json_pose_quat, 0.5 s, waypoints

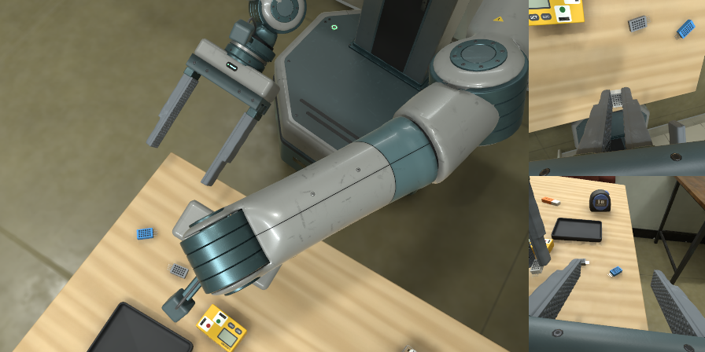R 706 19 108, 90 4 -44, 4 -100 0, 95. L 746 150 76, -26 -26 -93, 17 -96 22, 14. Camera 915 353 846, -32 -27 -91, -63 77 0
{"right": {"position": [0.706, 0.019, 0.108], "rotation": [0.011, -0.847, -0.016, -0.531], "gripper": 0.095}, "left": {"position": [0.746, 0.150, 0.076], "rotation": [0.121, 0.980, 0.070, -0.142], "gripper": 0.014}}

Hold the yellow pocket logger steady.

{"right": {"position": [0.706, 0.020, 0.108]}, "left": {"position": [0.774, 0.183, 0.116], "rotation": [0.304, 0.933, -0.190, 0.042], "gripper": 0.000}}
